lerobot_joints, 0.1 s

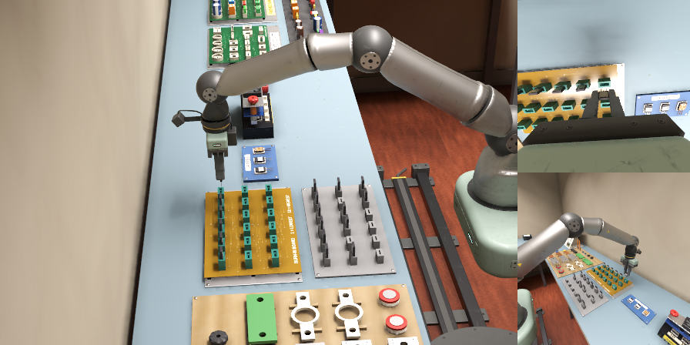R joints 2 51 -10 62 8 68 -12, 699 -83 896, -1 0 -100, 1 -100 0, 19. Torso joints 463. Base. Camera 632 1659 1984, -1 -85 -53, -100 4 -4
{"j1.pos": 2.2, "j2.pos": 51.3, "j3.pos": -9.7, "j4.pos": 61.7, "j5.pos": 7.9, "j6.pos": 68.0, "j7.pos": -11.8, "grip.pos": 17, "t1.pos": 462.5, "forward.pos": 0.0, "left.pos": 0.0, "turn_left.pos": 0.0}

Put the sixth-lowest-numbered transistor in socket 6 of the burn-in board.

{"j1.pos": 2.4, "j2.pos": 52.0, "j3.pos": -9.7, "j4.pos": 61.2, "j5.pos": 8.0, "j6.pos": 67.6, "j7.pos": -11.8, "grip.pos": 0, "t1.pos": 462.5, "forward.pos": 0.0, "left.pos": -0.1, "turn_left.pos": 0.0}
